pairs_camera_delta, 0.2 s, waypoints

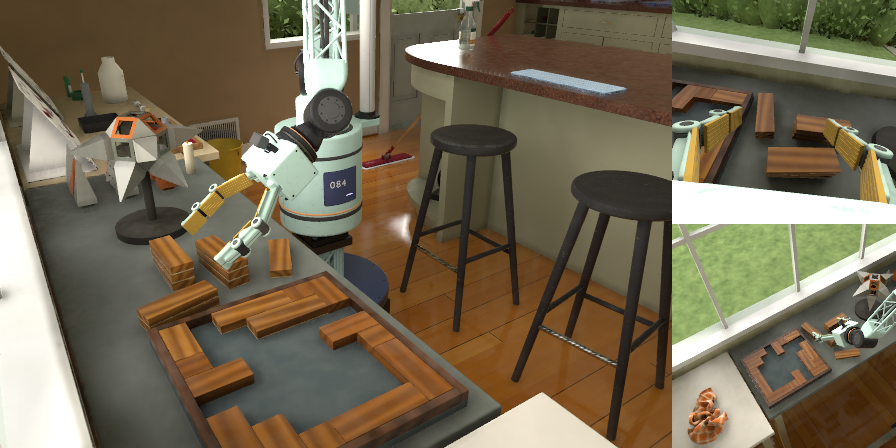R -242 35 1031, -67 73 -14, -55 -35 76, 154. Base. Camera 581, -2 -90 -44

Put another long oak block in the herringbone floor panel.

position x=-41 y=-13 z=+25 rotation rx=+0.4 ry=+0.5 rz=+0.5 | base forward=+0 left=+0 turn_left=+0.0
